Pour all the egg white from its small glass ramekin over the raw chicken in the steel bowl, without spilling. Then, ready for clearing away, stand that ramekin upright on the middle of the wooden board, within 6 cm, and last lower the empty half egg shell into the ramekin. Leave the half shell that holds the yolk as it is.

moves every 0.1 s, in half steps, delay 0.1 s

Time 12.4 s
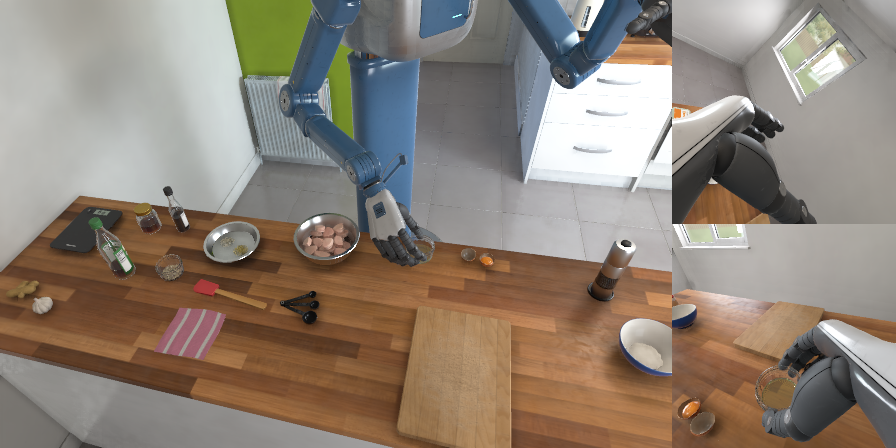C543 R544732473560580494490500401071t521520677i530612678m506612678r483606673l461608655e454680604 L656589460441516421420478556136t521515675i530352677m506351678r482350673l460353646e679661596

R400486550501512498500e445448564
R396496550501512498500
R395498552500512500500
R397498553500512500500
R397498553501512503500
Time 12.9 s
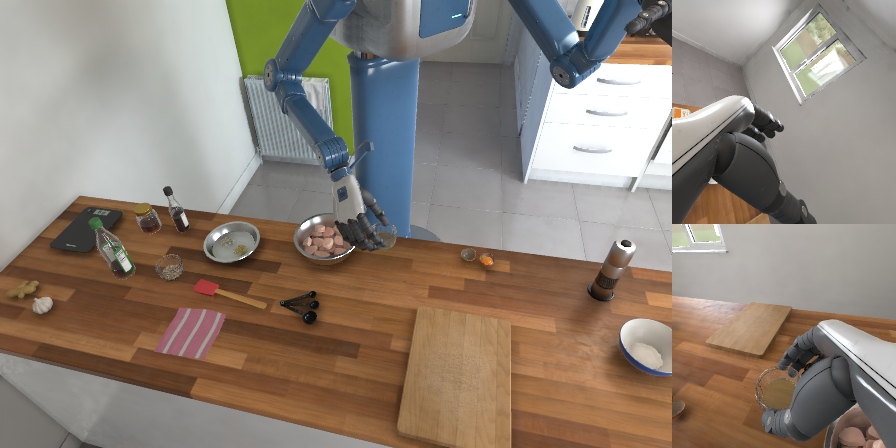C543 R516727485559580487478500402071t521520677i530612678m506612678r483606673l461608655e441666623 L656589460441516421420478556136t521515675i530352677m506351678r482350673l460353646e679661596

R397500553502512505500
R399498552503512508500
R400498550506510514500
R401498548508508520500
R401498548509506527500
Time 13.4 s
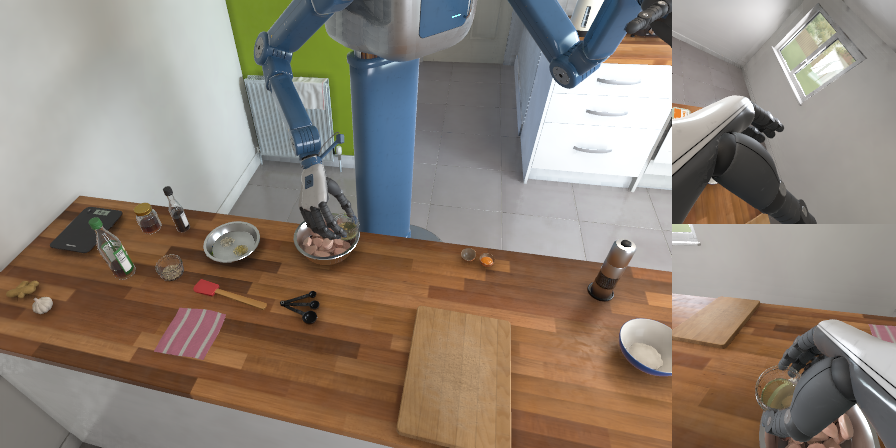C543 R489728498551584483468500405071t521520677i530612678m506612678r483606673l461608655e433650639 L656589460441516421420478556136t521515675i530352677m506351678r482350673l460353646e679661596

R404500547511506531500
R415498542511504531500e500474527
R430498536510504528500e500482518
R449500525507502522500e502490510
R469500518504502513500
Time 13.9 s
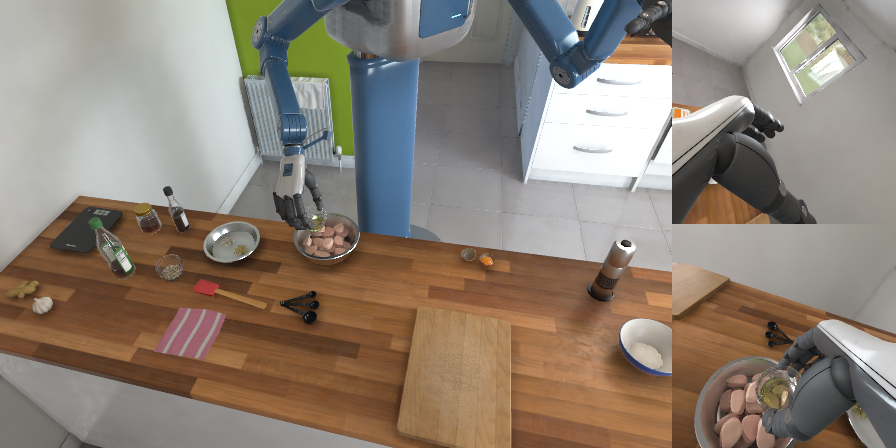C543 R465729508529595489464500407071t521520677i530612678m506612678r483606673l461608655e432641648 L656589460441516421420478556136t521515675i530352677m506351678r482350673l460353646e679661596

R486498509504500506500
hold
hold
hold
hold
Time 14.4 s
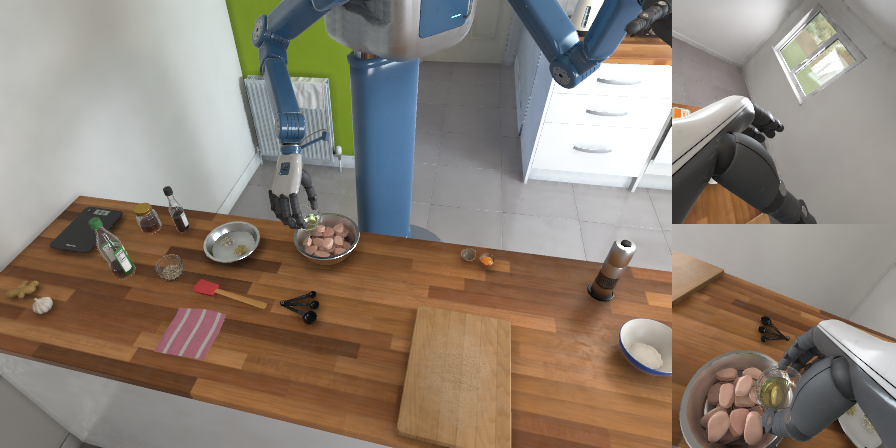C543 R462729509525596491464500407071t521520677i530612678m506612678r483606673l461608655e433640649 L656589460441516421420478556136t521515675i530352677m506351678r482350673l460353646e679661596

hold
hold
hold
R502496501502498505500t503519498i499489499
R503494499503496511500
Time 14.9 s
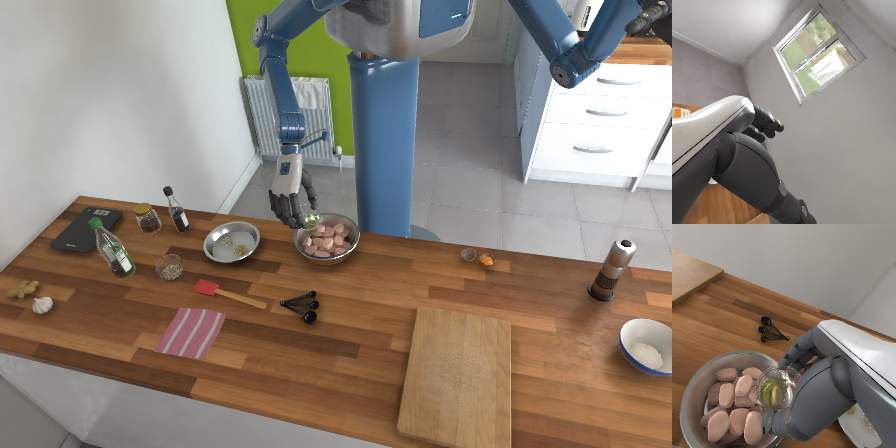C543 R462729509525596491464500407071t521520677i530612678m506612678r483606673l461608655e433640649 L656589460441516421420478556136t521515675i530352677m506351678r482350673l460353646e679661596

R506492496506492519500
R507492495508490524500
R510492494510488528500
R510492494510488528500t500519498
R510492494510486530500
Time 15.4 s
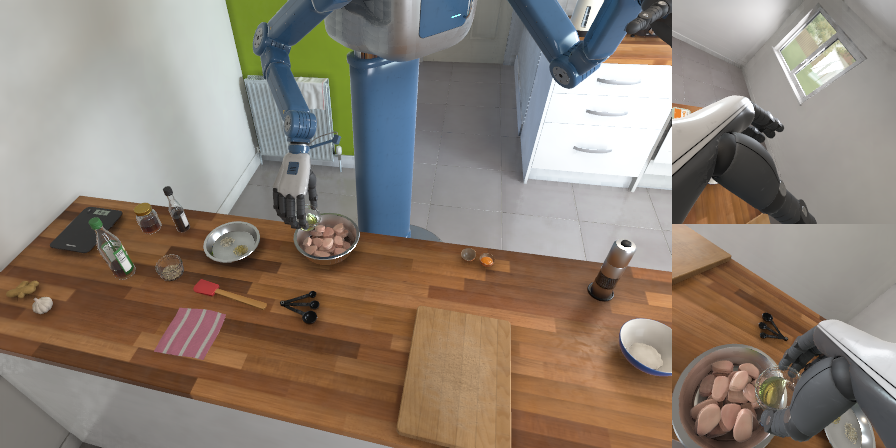C543 R463728508506600498471500404071t523520677i529613678m506611678r483606673l461608655e433645644 L656589460441516421420478556136t521515675i530352677m506351678r482350673l460353646e679661596

R512494495508486529500
R513496496507488530500
R513498496507488530500
R515498497507486530500
R515498497507486530500e497526458
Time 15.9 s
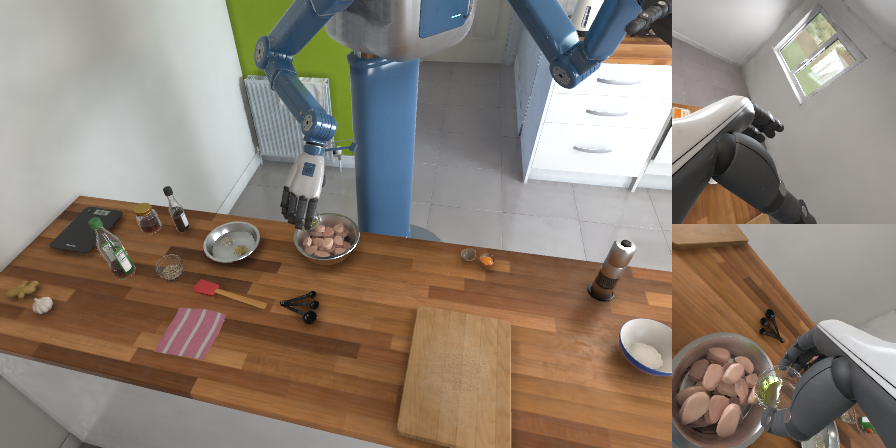C543 R464727506478597503482499402071t523520677i529613678m506611678r483606673l461608655e434652636 L656589460441516421420478556136t521515675i530352677m506351678r482350673l460353646e679661596

R514502498505488530500t499519497
R515502497505488530500
R516504499505488530500
R516504499503488529500
R516506499503488529500
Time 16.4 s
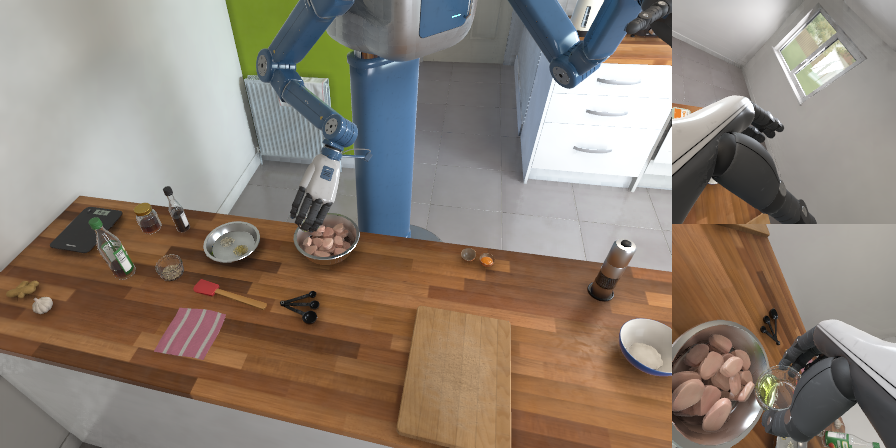C543 R466728505452588503493499400071t522520676i529613678m506612678r483606673l461608655e435659628 L656589460441516421420478556136t521515675i530352677m506351678r482350673l460353646e679661596

R518506500502486530500e507524468
R517508502502488530500
R517508502501488530500
R517510502501488530500
R516510504499488529500
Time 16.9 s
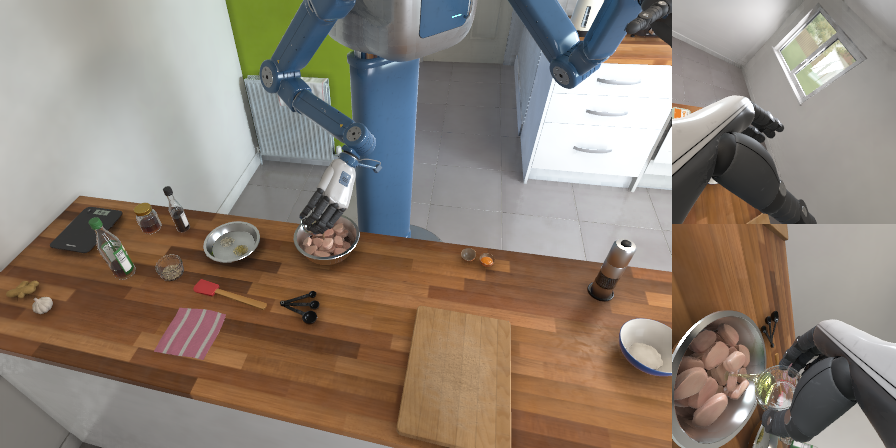C543 R469729504430571496504499400071t522520676i529613678m506612678r483606673l461608655e439665622 L656589460441516421420478556136t521515675i530352677m506351678r482350673l460353646e679661596

R516508504499488529500
R515504506498488530500
R515502506498488530500
R515500506496486529500e504512479
R515498506496488529500e502510479
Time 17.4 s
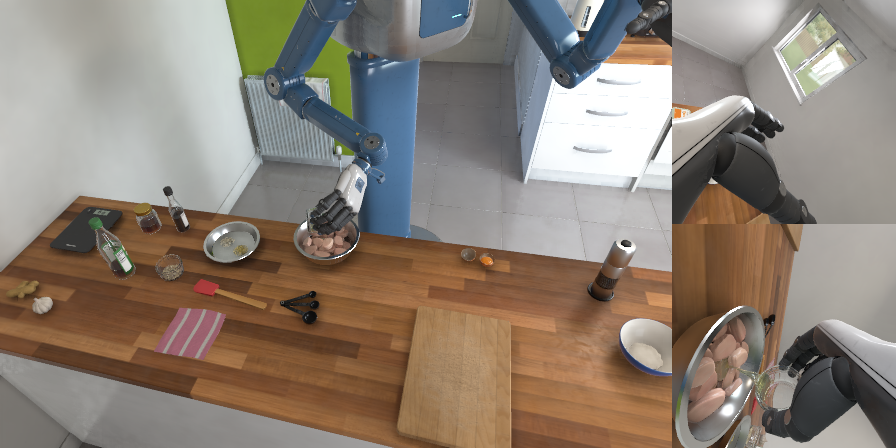C543 R472730504414549486515500401071t522520676i529613678m506612678r483606673l461608655e442669619 L656589460441516421420478556136t521515675i530352677m506351678r482350673l460353646e679661596

R512500506496488529500e505510482
R512502506494488529500
R513502509494488529500
R513502509494488529500
R512502508493490526500
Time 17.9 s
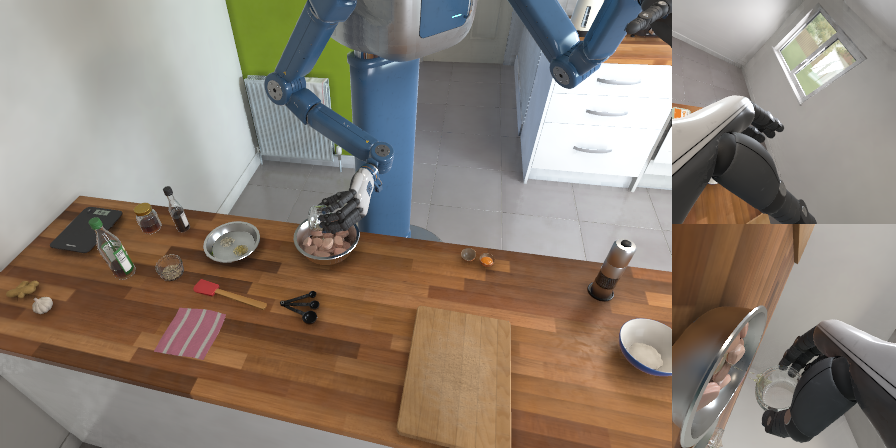C543 R475729505406523474527500404071t522520676i529613678m506612678r483606673l461608655e443671615 L656589460441516421420478556136t521515675i530352677m506351678r482350673l460353646e679661596

R508502506494492521500
R504500505497494514500
hold
R499498502499500502500
hold
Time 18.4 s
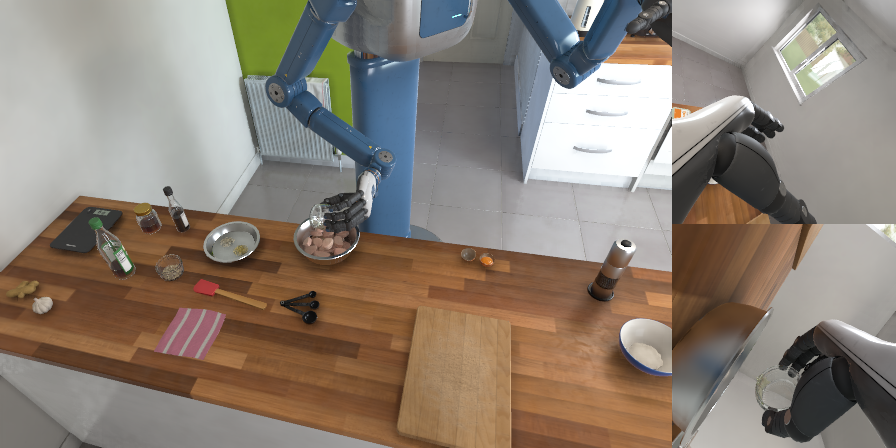C543 R477729505406509468532500405071t522520676i529613678m506612678r483606673l461608655e444672614 L656589460441516421420478556136t521515675i530352677m506351678r482350673l460353646e679661596

hold
Rm501492498
hold
hold
hold
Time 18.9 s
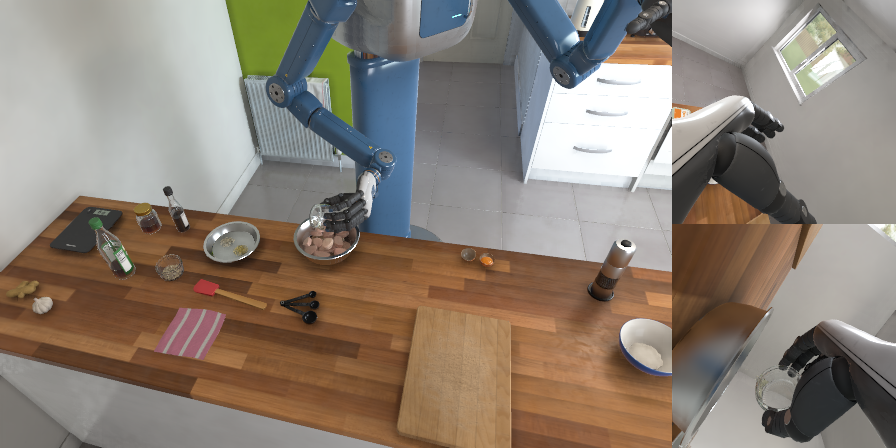C543 R477729505406509468532500405071t522520676i530613678m506612678r483606673l461608655e444672613 L656589460441516421420478556136t521515675i530352677m506351678r482350673l460353646e679661596

hold
hold
hold
hold
hold
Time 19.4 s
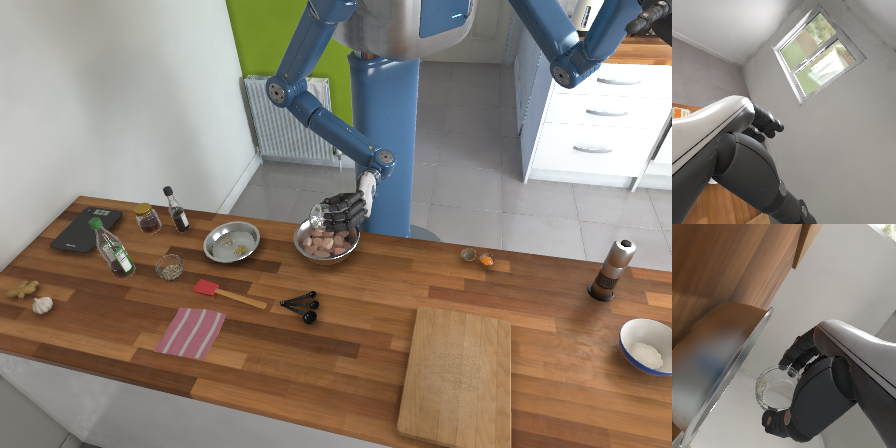C543 R477729505406509468532500405071t522520676i530613678m506612678r483606673l461608655e444672613 L656589460441516421420478556136t521515675i530352677m506351678r482350673l460353646e679661596

hold
hold
hold
hold
hold
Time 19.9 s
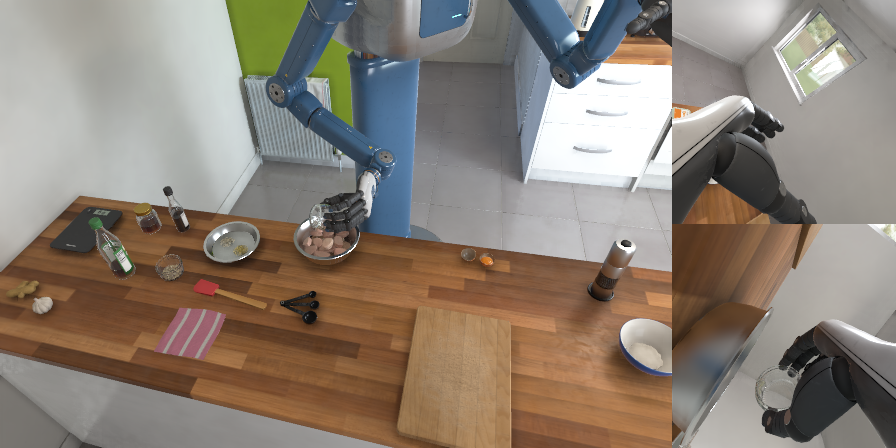C543 R477729505406509468532500405071t522520676i530613678m506612678r483606673l461608655e444672613 L656589460441516421420478556136t521515675i530352677m506351678r482350673l460353646e679661596

hold
hold
hold
hold
hold
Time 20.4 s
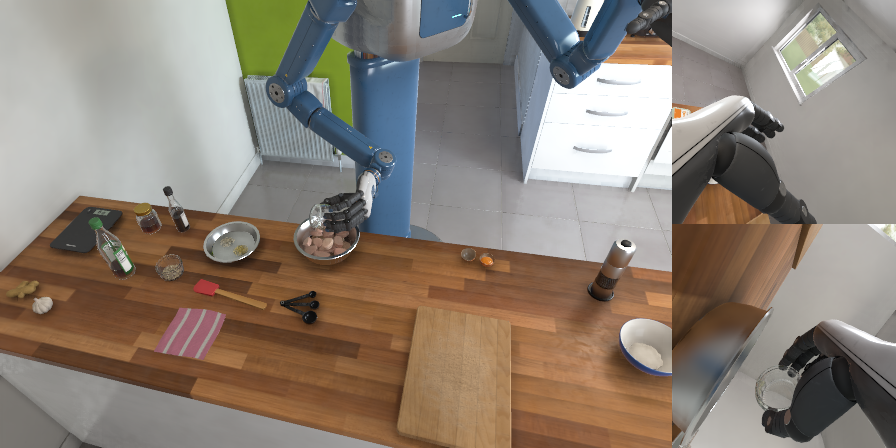C543 R477729505406509468532500405071t522520676i530613678m506612678r483606673l461608655e444672613 L656589460441516421420478556136t521515675i530352677m506351678r482350673l460353646e679661596

hold
hold
R501498503498500504500
R503498504497500510500
R506500505494500520500
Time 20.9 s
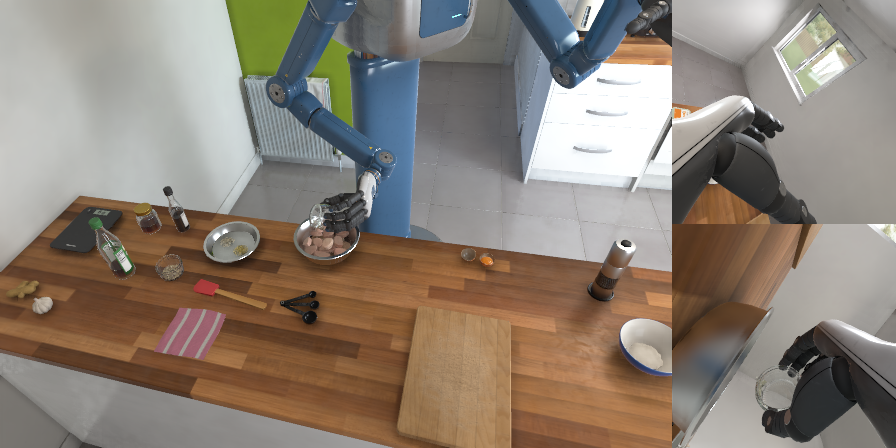C543 R477728505406507468532500405071t522520676i530613678m506612678r483606673l461608655e444672613 L656589460441516421420478556136t521515675i530352677m506351678r482350673l460353646e679661596

R508500506492500525500
R511500505490500529500
R509498505491500531500
R509498505491500531500
R507498504491500527500
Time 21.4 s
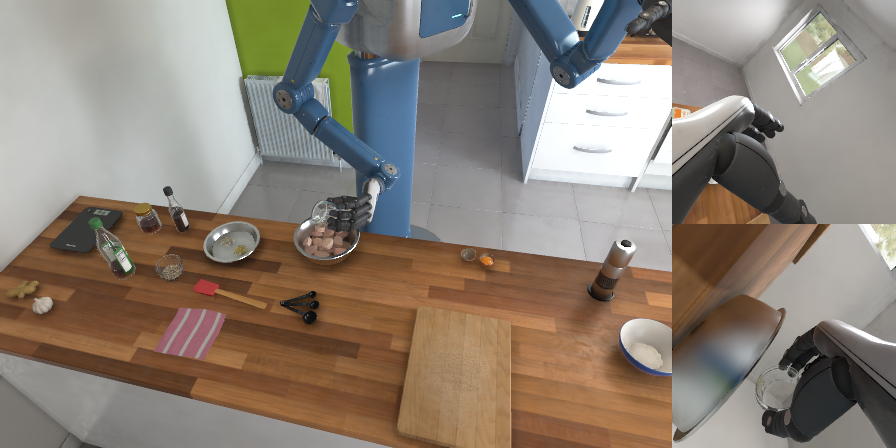C543 R479727506406485468532500405071t522520676i530613678m506612678r483606673l461608655e450677610 L656589460441516421420478556136t521515675i530352677m506351678r482350673l460353646e679661596

R504498505494500521500
R501498503495500513500
R501498503499502506500
hold
hold
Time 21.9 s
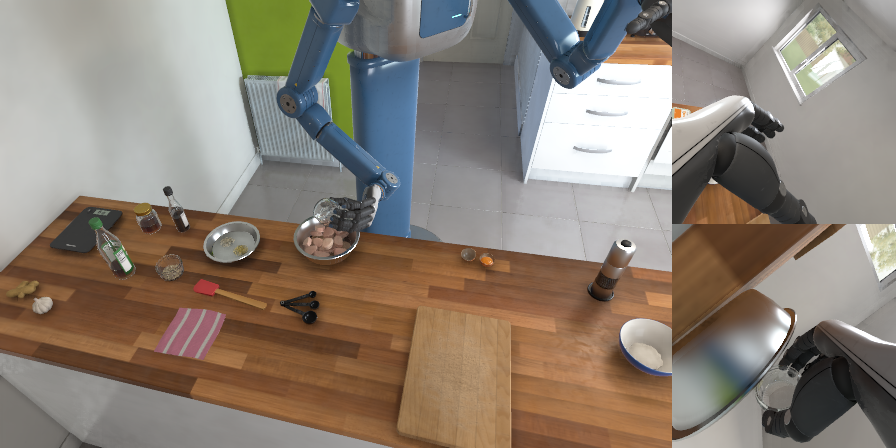C543 R480726506410467470532500405071t522520676i530613678m506612678r483606673l461608655e453679607 L656589460441516421420478556136t521515675i530352677m506351678r482350673l460353646e679661596

hold
hold
hold
hold
hold
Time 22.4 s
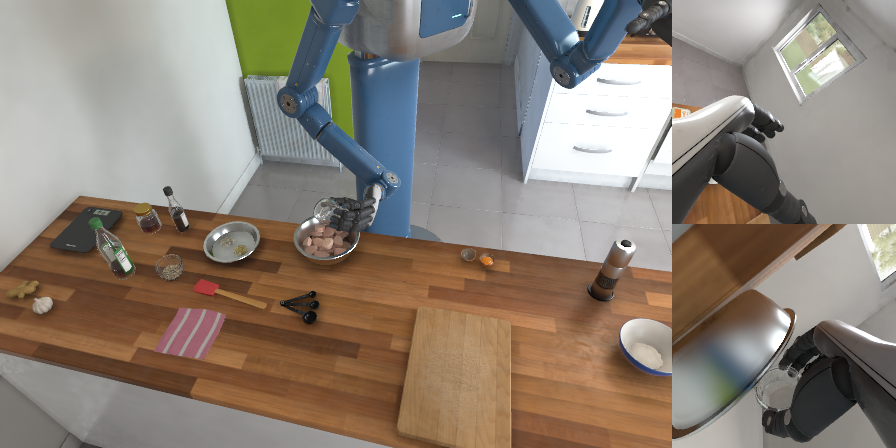C543 R480726506410468470532500405071t522520676i530613678m506612678r483606673l461608655e453679607 L656589460441516421420478556136t521515675i530352677m506351678r482350673l460353646e679661596

hold
R497496501500500496500
R496496498501502489500
R496492495504504479500
R496490495505506469500e494496508
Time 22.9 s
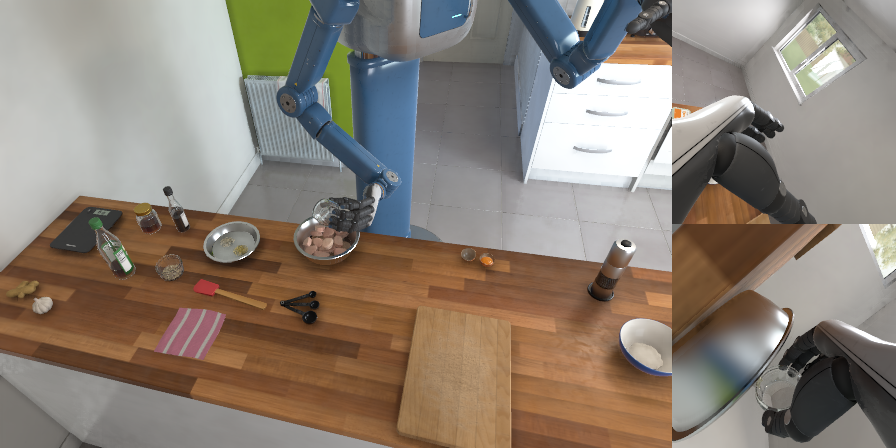C543 R480726506408473470531499405071t522520676i530613678m506612678r483606673l461608655e453679608 L656589460441516421420478556136t521515675i530352677m506351678r482350673l460353646e679661596

R496488494507508465500
R496488491508508463500
R491488491508508463500
R490488493506508462500
R490488493505508464500
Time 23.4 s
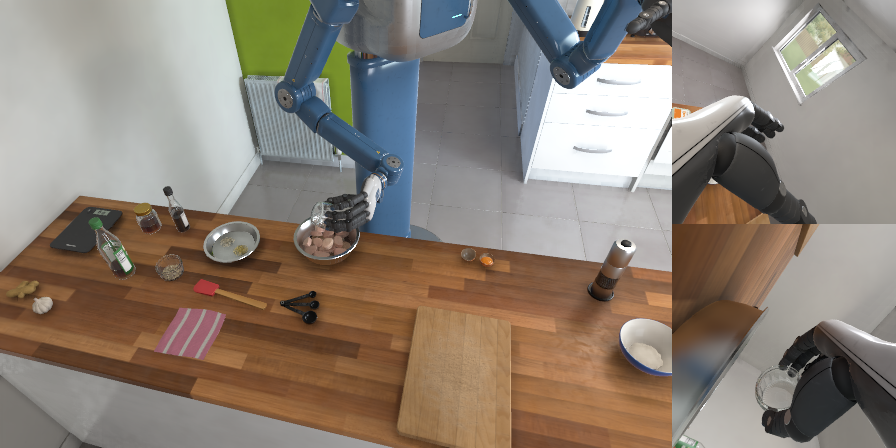C543 R478726504403506477523498403071t522520676i530613678m506612678r483606673l461608655e451677612 L656589460441516421420478556136t521515675i530352677m506351678r482350673l460353646e679661596

R491488491505508464500
R491488491505506464500
R492488489505506464500e487490503
R494488486505508464500
R496490482505508464500
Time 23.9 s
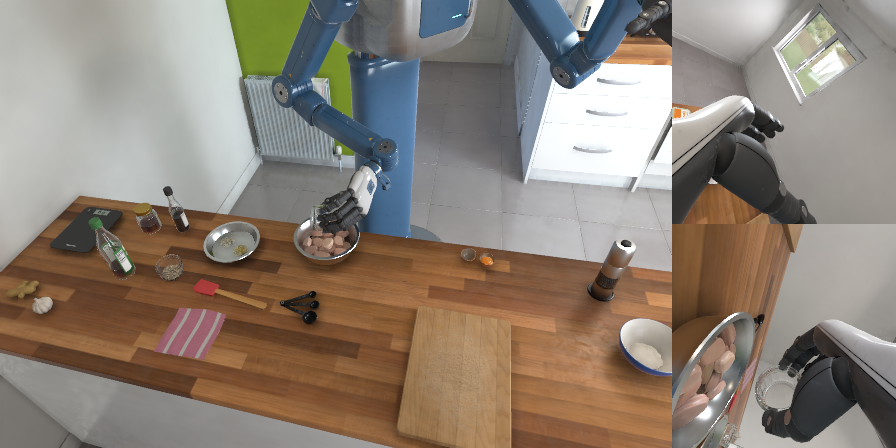C543 R476726501409539485515498401071t522520676i530613678m506612678r483606673l461608655e448674616 L656589460441516421420478556136t521515675i530352677m506351678r482350673l460353646e679661596

R499490479503508463500
R505490473501508462500
R515490463499510463500
R526492450498510465500e522524466
R540496435495510466500e534534452
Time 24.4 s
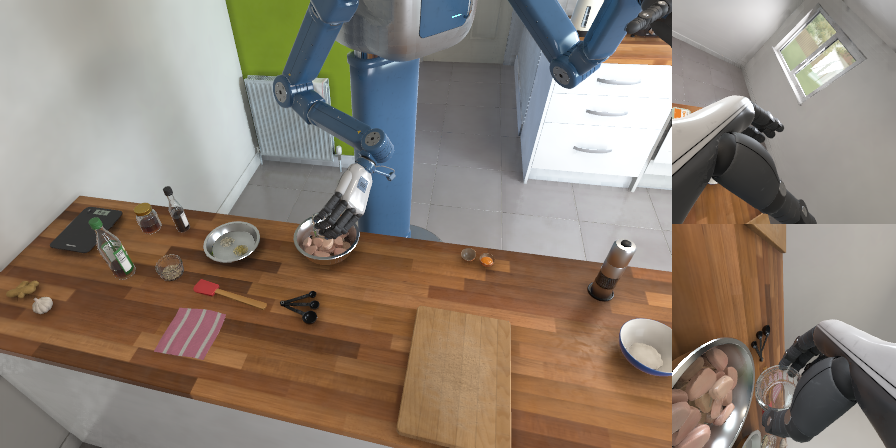C543 R478726495424565493507498400071t522520676i530613678m506612678r483606673l461608655e449675615 L656589460441516421420478556136t521515675i530352677m506351678r482350673l460353646e679661596

R551498423491510466500e550542442
R559498416488512467500e561544439
R563496413488512467500e555538432
R563498413489512465500e537528420
R562498415489510465500e525522416
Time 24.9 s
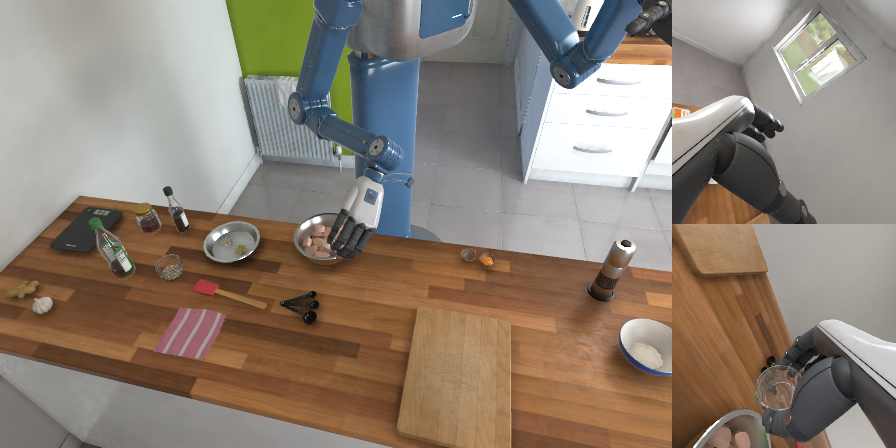C543 R492727474447584496495491401071t522520676i530613678m506612678r483606673l461608655e462685600 L656589460441516421420478556136t521515675i530352677m506351678r482350673l460353646e679661596

R559498416489512465500e536522426
R559500416489512465500e553522437
R560500414487512464500e544516435
R562500415487512464500e526508428
R559500416488512467500t501519498m500491497e529506430
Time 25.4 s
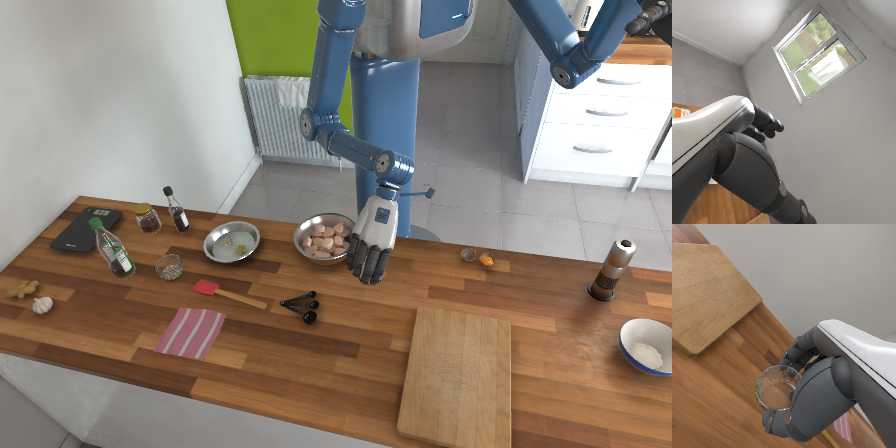C543 R510728451475597493480488403071t522520676i530613678m506612678r483606673l461608655e472690581 L656589460441516421420478556136t521515675i530352677m506351678r482350673l460353646e679661596

R559502416488512467500e546508441
R561502417487512464500e544504441
R561502417487512464500e527498435
R558502417487512464500e532498438
R558504417489512465500e543498443
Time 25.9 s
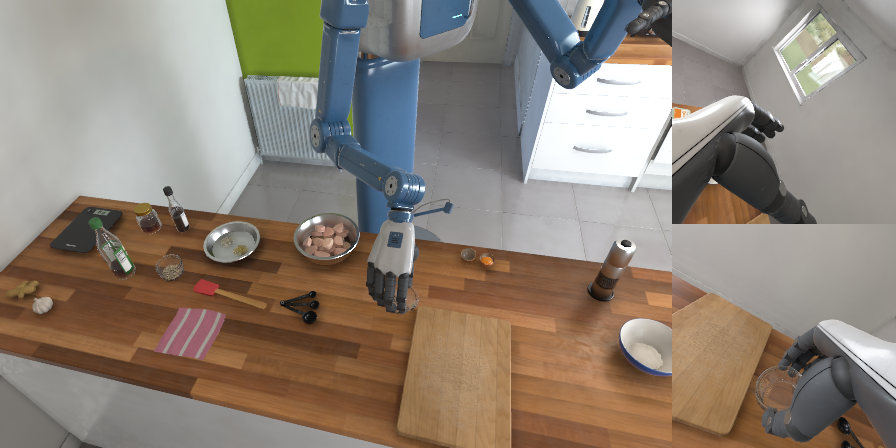C543 R530730426508599485464489407071t522520676i529612678m506611677r483606673l461608655e481691564 L656589460441516421420478556136t521515675i530352677m506351678r482350673l460353646e679661596

R560504418488512467500e537494440
R561504417486514466500e532492438
R560506418486514466500e546494445
R559508420489514465500e543488443
R556516425490512468500e535484441
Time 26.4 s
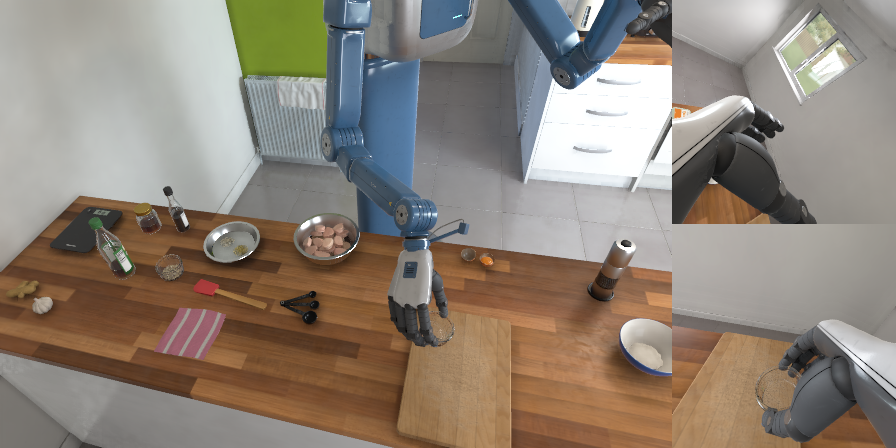C543 R548731402536590475452495413071t522520676i529612678m506611677r483606673l461608655e490690549 L656589460441516421420478556136t521515675i530352677m506351678r482350673l460353646e679661596

R548526433490512472500e541486451
R536546456490508479500e536492465
R523556478492506489500e513490471
R506554496496504495500e503492481
R499536502e508496488
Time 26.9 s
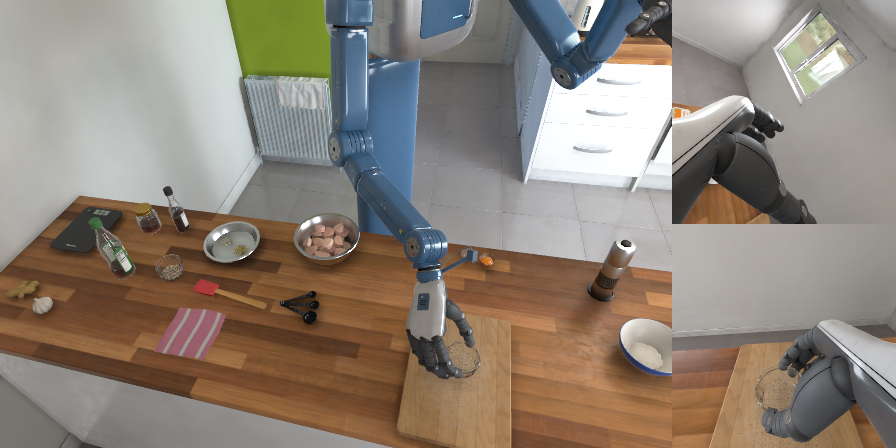C543 R558740389550580468445501416071t522520676i529612678m506611677r483606673l461608655e497687538 L656590460441516421420478556136t521515675i530352677m506351678r482350673l460353646e679661596

R497526505
R497518505
R498508504
hold
hold
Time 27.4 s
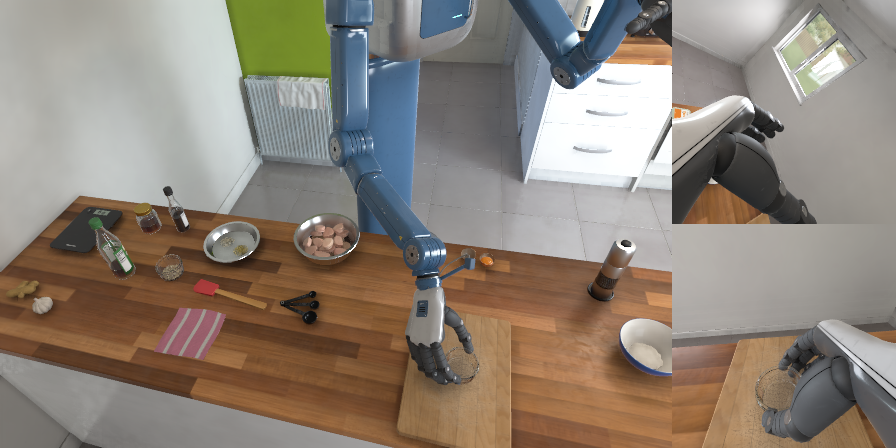C543 R558747388551579467445500417071t522519676i529612678m506611677r483606673l461608655e497686537 L656589460441516421420478556136t521515675i530352677m506351678r482350673l460353646e679661596

hold
hold
Rt500512499i500494499m500495499
R500498504t500502500i500499500m500499500
Rt500499500i500501500m500501500r500501500l500501500
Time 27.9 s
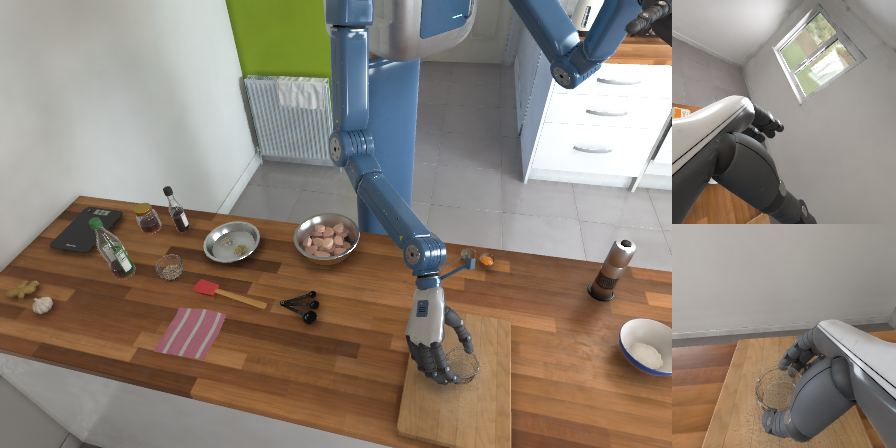C543 R558747388550580466445500417071t522519676i530612678m506611677r483606673l461608655e497686537 L656589460441516421420478556136t521515675i530352677m506351678r482350673l460353646e679661596

R501496503
R499494502t500499500i500501500m500501500r500502500l500502500
R499492502m500501500r500502500l500502500
R498486504t500496500i500504500m500504500r500505500l500505500
R496478507t500493500i500507500m500507500r500510500l501507500
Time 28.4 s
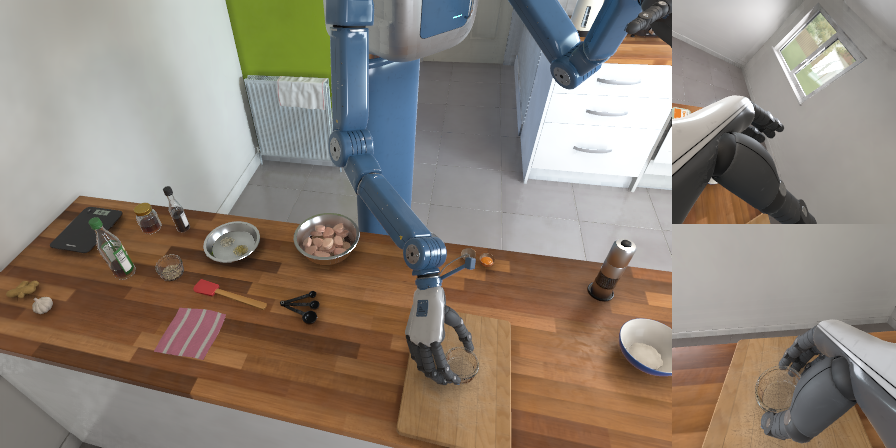C543 R558746388550580467445500417076t522517677i530615678m506613677r483608673l461611655e497686537 L656589460441516421420478556136t521515675i530352677m506351678r482350673l460353646e679661596

R491462509t500491500i500510500m500510500r500516500l501512501
R488446510t500491500i500510500m500511500r500516500l500516499
R488430514t500491500i500510500m500511500r500514500l499514497
R490424524t500493500i500507500m500508500r500509500l499509497e475500505
R501426541e477504518
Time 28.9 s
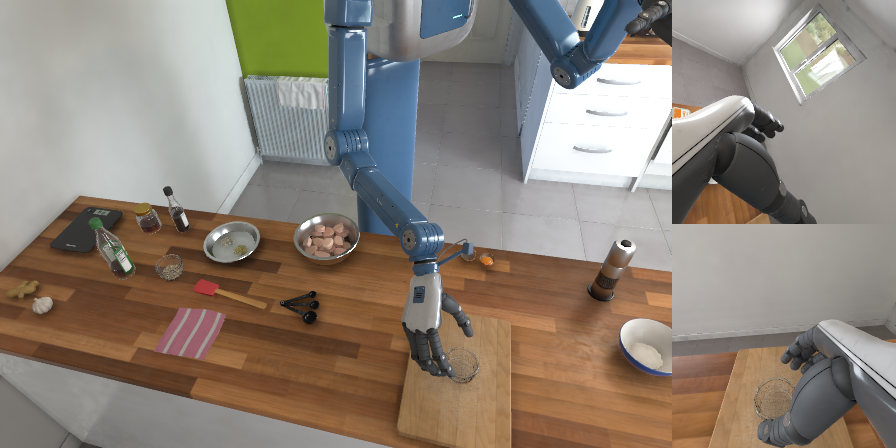C543 R556734391550580466444500417104t522504677i530630678m506629678r482630673l461631654e494687540 L656589460441516421420478556136t521515675i530352677m506351678r482350673l460353646e679661596

R512434556e486508527
R516448560e494508529
R516458551
R513472536
R509482522
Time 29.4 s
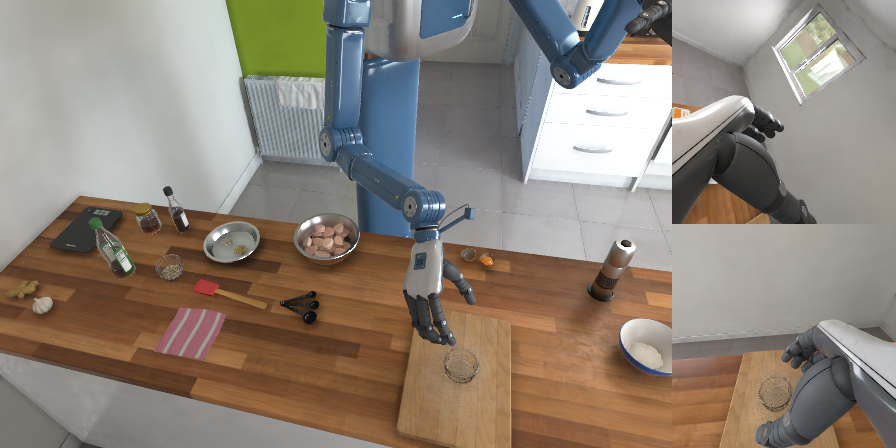C543 R558720403550580466444500417110t522501677i530632678m506632677r482633673l460634653e489689548 L656589460441516421420478556136t521515675i530352677m506351678r482350673l460353646e679661596

R503492511
hold
hold
hold
hold
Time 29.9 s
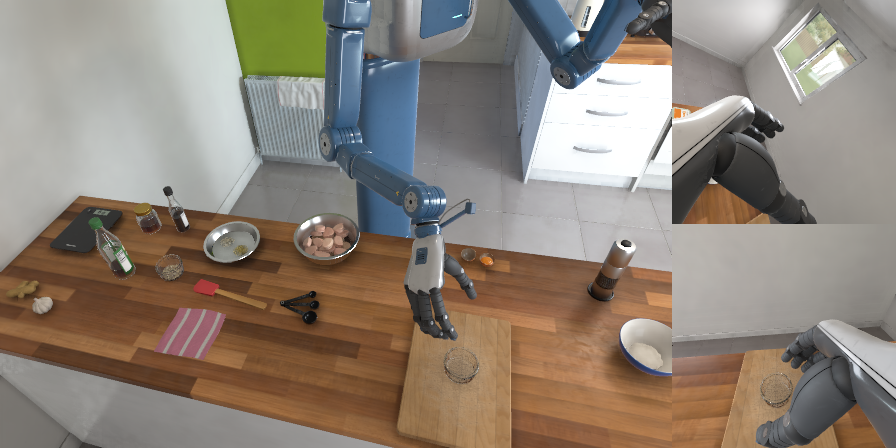C543 R558719405550580467445500417110t522501677i530632678m506632677r482633673l460634653e489690550 L656589460441516421420478556136t521515675i530352677m506351678r482350673l460353646e679661596

hold
R500496504
hold
R501496503
R501496503
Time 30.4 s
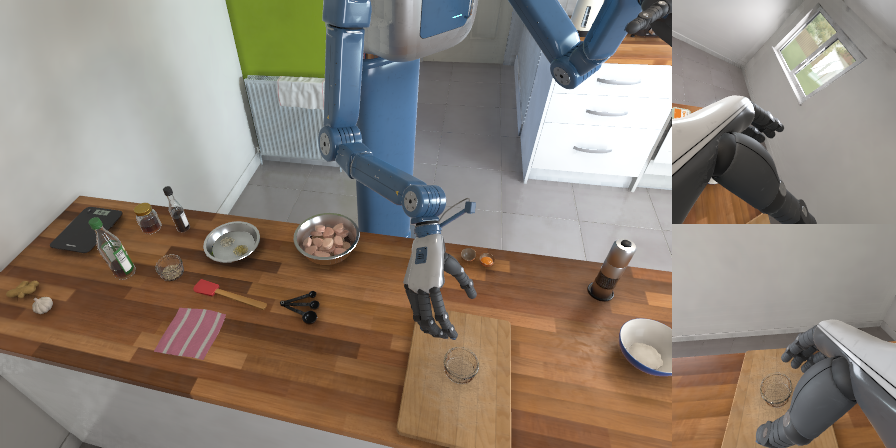C543 R558719405550580467445500417110t522501677i530632678m506632677r482633673l460634653e489690550 L656589460441516421420478556136t521515675i530352677m506351678r482350673l460353646e679661596

hold
hold
Ri500501500m500499500
Rt500496500i498506500m500483498r500490499l500499501
Rt500490500i495511500m501447473r500454486l503473505
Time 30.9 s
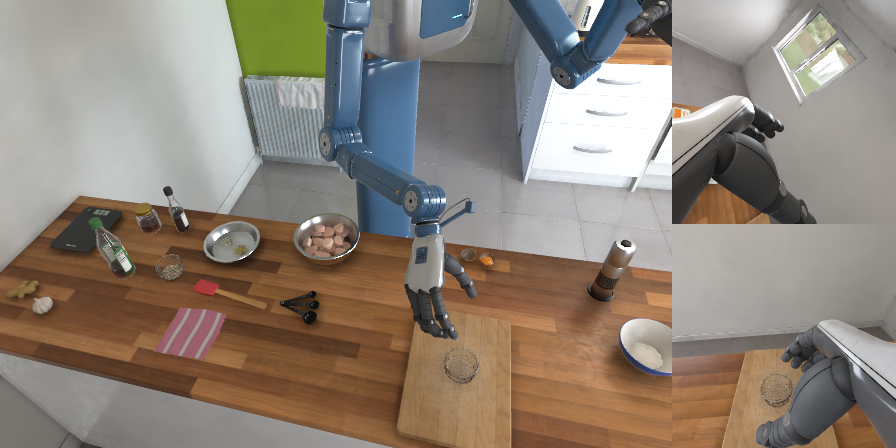C543 R559719405550580467445500417110t522501677i530632678m506631677r482632673l460634653e489690550 L656589460441516421420478556136t521515675i530352677m506351678r482350673l460353646e679661596

Rt500486499i493510499m502437447r502429453l509434488
Rt500488499i494510498m503455440r503441430l510424451
Rm502483462r503473444l505456433
Rr501495474l501489452
Rm500499492r501500495l499504481
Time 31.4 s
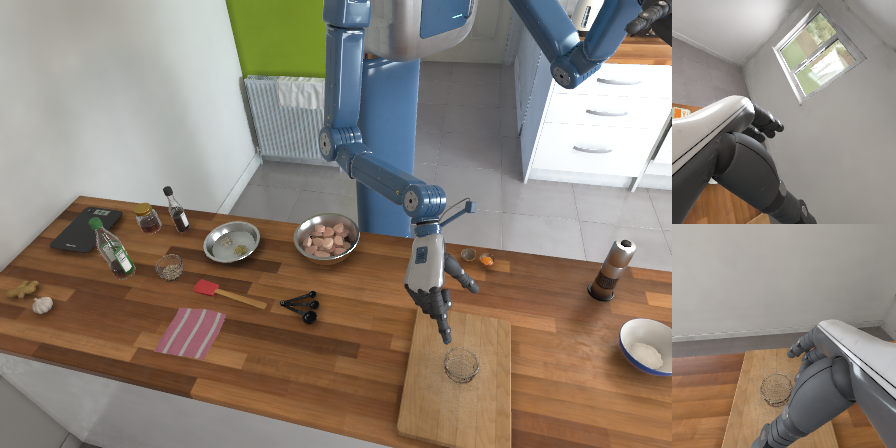C543 R559719405550580467445500417100t522485675i522649676m509562613r486556601l470553598e489690550 L656589460441516421420478556136t521515675i530352677m506351678r482350673l460353646e679661596

Rm500500494r500500497l501501494
Rm500500495r500500497l500501496
Rr500500497l501500497
Rr500500497l500500498
hold
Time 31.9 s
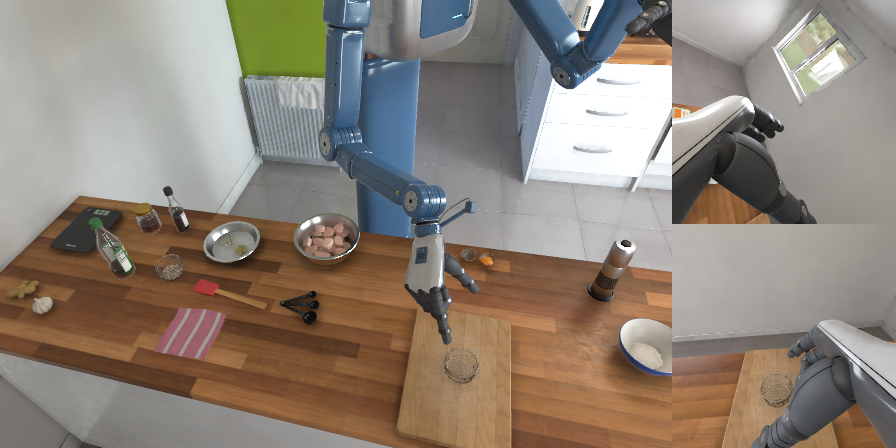C543 R559719405550580467445500417100t521484675i522649676m509562605r486556597l470556586e489690550 L656589460441516421420478556136t521515675i530352677m506351678r482350673l460353646e679661596

Rr500501498
hold
hold
hold
hold
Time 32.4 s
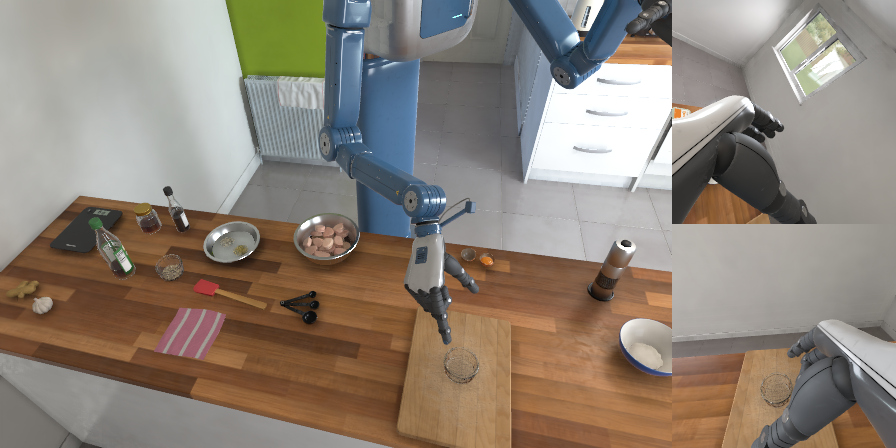C543 R559719405550580467445500417100t521484675i522649676m509562605r486557594l470556585e489690550 L656589460441516421420478556136t521515675i530352677m506351678r482350673l460353646e679661596

hold
hold
hold
hold
hold
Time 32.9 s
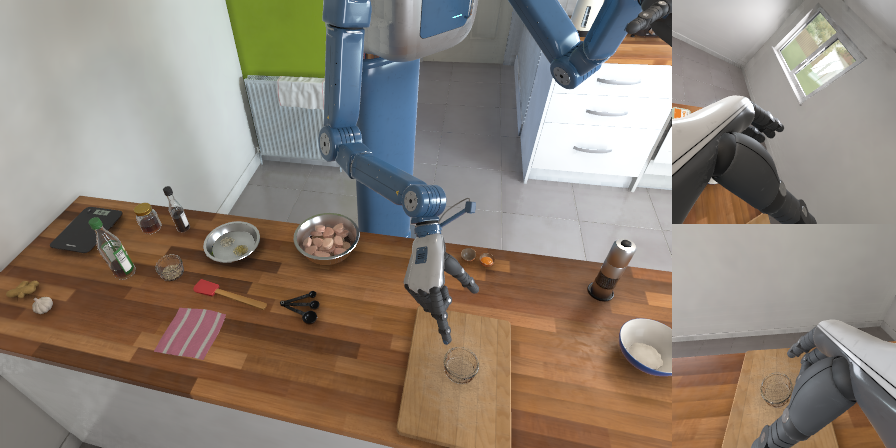C543 R559719405550580467445500417100t521484675i522649676m509562605r486557594l470556585e489690550 L656589460441516421420478556136t521515675i530352677m506351678r482350673l460353646e679661596

hold
hold
hold
hold
hold
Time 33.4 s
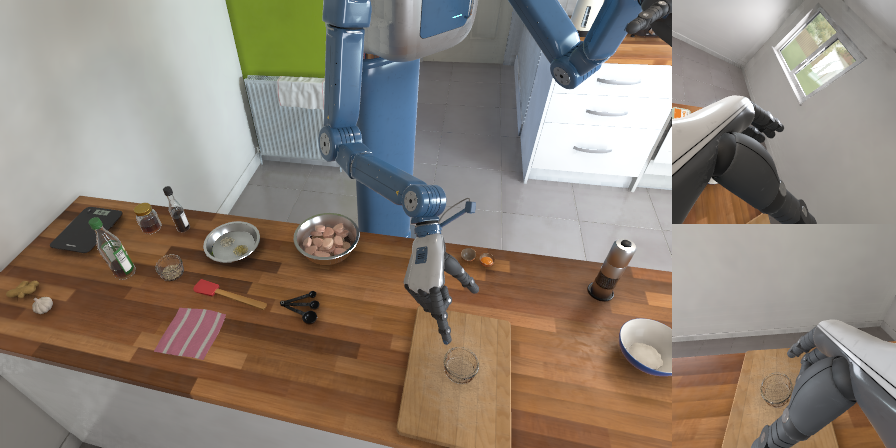C543 R559719405550580467445500417100t521484675i522649676m509562605r486557594l470556585e489690550 L656589460441516421420478556136t521515675i530352677m506351678r482350673l460353646e679661596

hold
hold
hold
hold
hold
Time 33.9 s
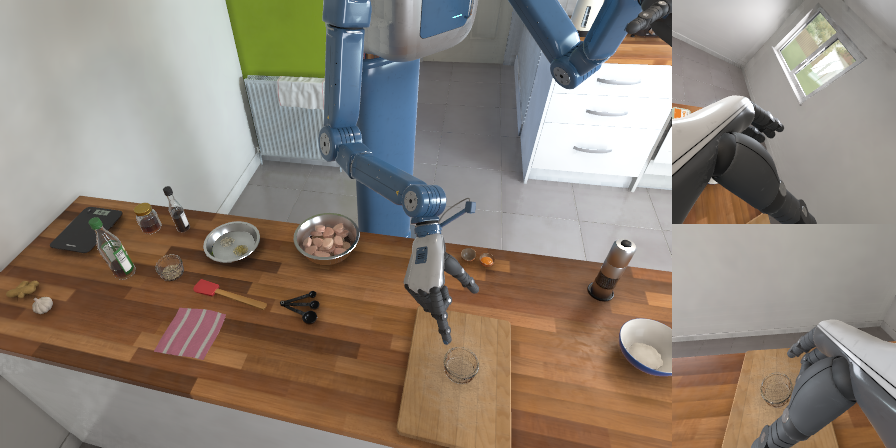C543 R559719405550580467445500417100t521484675i522649676m509562605r486557594l470556585e489690550 L656589460441516421420478556136t521515675i530352677m506351678r482350673l460353646e679661596

hold
hold
hold
hold
hold
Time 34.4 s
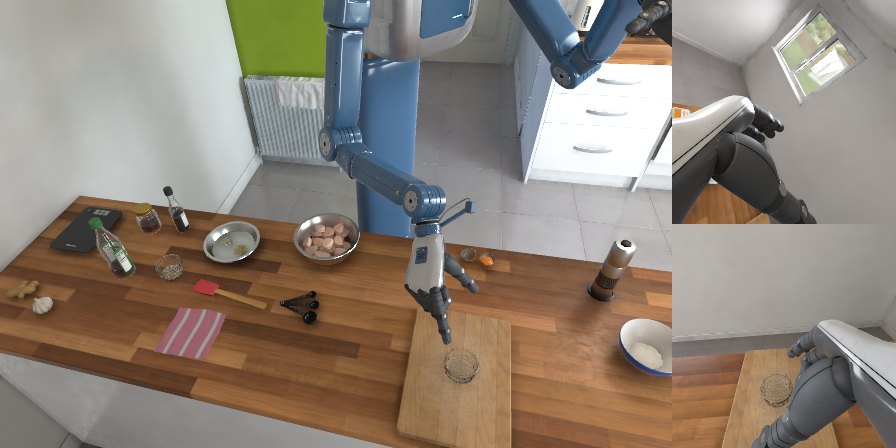C543 R559719405550580467445500417100t521484675i522649676m509562605r486557594l470556585e489690550 L656589460441516421420478556136t521515675i530352677m506351678r482350673l460353646e679661596

hold
hold
R503498513t500506502i500493502
R508500524500498500500t500509502i500489502
R513504545503496499500t500512501i500487501
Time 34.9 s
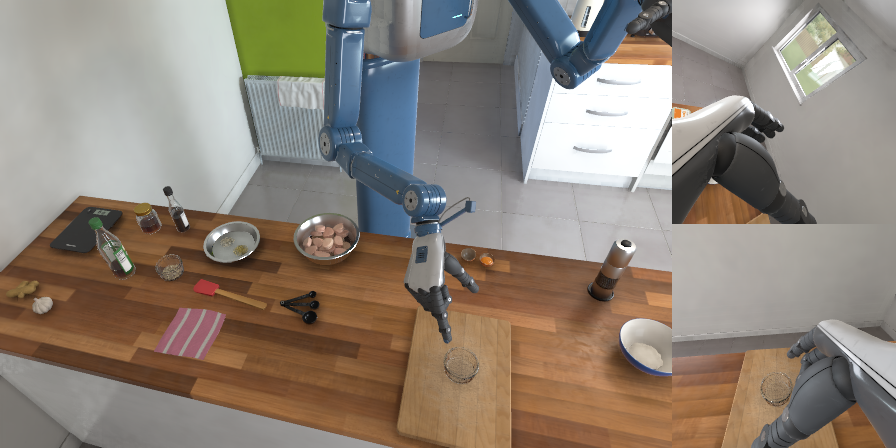C543 R559719407551580467445500417095t521487676i522645677m509562605r486557594l470556585e489690550 L656589460441516421420478556136t521515675i530352677m506351678r482350673l460353646e679661596

R517506563503492499500t500511500i500489500
R522510583503490499500t500509499i500490500e482508545
R528512595505490498500t500509500i500490500e480506553
R531512601505488498500t500510500i500490500
R531512601505488498500t500511500i500490500e469500547
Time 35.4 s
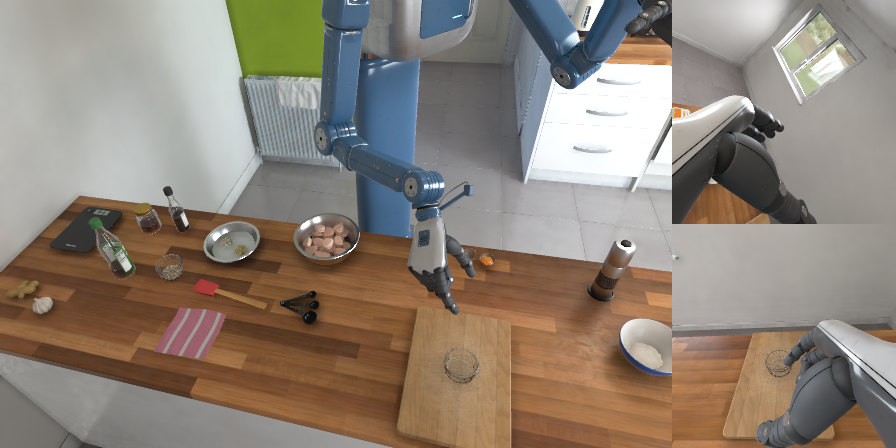C543 R564722426553580473451503413068t522504677i522625678m509562605r486557594l470556585e485692562 L656589460441516421420478556136t521515675i530352677m506351678r482350673l460353646e679661596

R530514603506488496500t500511500i500490500e462498543
R529514600506488496500t500510500i500489500e455494535
R531514601506486496500t500510500i500489500e459492535
R529514600505486498500t500510500i500489500e470494541
R530514603506486496500t500510500i500489500e480496548
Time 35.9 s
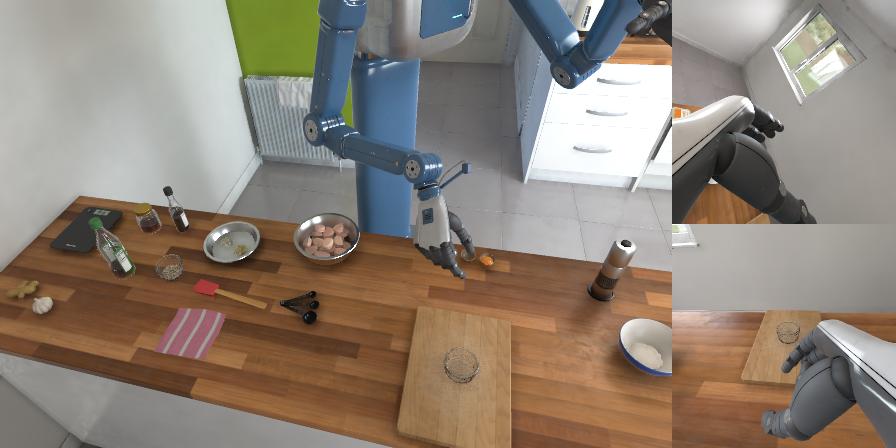C543 R572726453556581482460508409043t522521677i522608678m509562605r486557594l470556585e476691576 L656589460441516421420478556136t521515675i530352677m506351678r482350673l460353646e679661596

R530514603506486496500t500510500i500489500e484494548
R530516603506486496500t500510500i500489500e486494549
R530518599505488498500t500510500i500489500e488492545
R528530591505490498500t499511500i499495500e478490529
R522542576505490498500t500511500i500495500e477490519
